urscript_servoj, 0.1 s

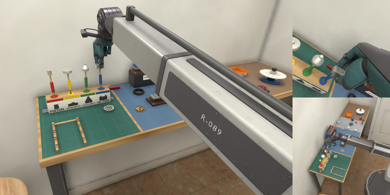R joints -22 101 234 -4 -62 10, 809 313 177, 2 5 -100, 97 23 3, 13, tips 14 33 122, 24 61 122, 6 62 122, -8 29 64, -17 31 56. Torso joints 522. Base. Camera -29 282 475, 86 -18 -48, -18 -98 4
servoj([-0.3820, 1.7555, 0.234, -0.0654, -1.0843, 0.1780])
rq_move(219)
set_thumb([0.014, 0.033, 0.122])
set_index([0.024, 0.061, 0.122])
set_middle([0.006, 0.062, 0.122])
set_ring([-0.008, 0.029, 0.064])
set_little([-0.017, 0.031, 0.056])
set_torso([0.522])
set_base([0.000, 0.000, 0.0000])

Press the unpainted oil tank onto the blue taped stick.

servoj([-0.3814, 1.7494, 0.233, -0.0652, -1.0774, 0.1780])
rq_move(254)
set_thumb([0.015, 0.042, 0.119])
set_index([0.023, 0.056, 0.121])
set_middle([0.006, 0.057, 0.120])
set_ring([-0.008, 0.029, 0.063])
set_little([-0.016, 0.031, 0.057])
set_base([0.000, 0.000, -0.0001])
